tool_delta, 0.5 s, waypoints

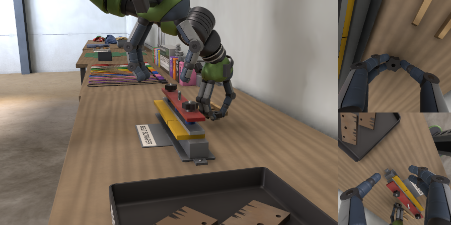R -11 90 619, 0 100 0, -94 0 33, 60, tips 0 -39 145, 12 38 146, -12 38 147. L 124 244 933, 0 100 0, 83 0 56, 23, tips 0 20 144, 12 -20 146, -12 -21 146. Base. Camera 280, 0 25 97, 100 1 0

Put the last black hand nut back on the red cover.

R500501500500500500501t500500500i500500500m500500500 L502471387500500494485t500484494i500514495m500514495 B500500500
